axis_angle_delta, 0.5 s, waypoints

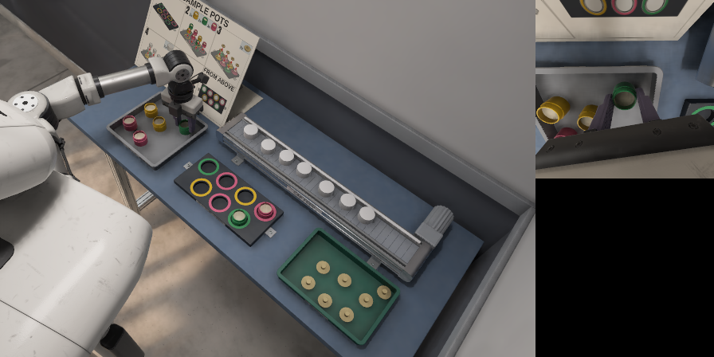R 744 99 31, -1 0 -100, -6 -100 0, 38. Base. Camera 39 -418 1004, 54 18 -82, 42 -91 8

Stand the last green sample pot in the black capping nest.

position: -0.4 -0.4 3.3; gripper: 2.8
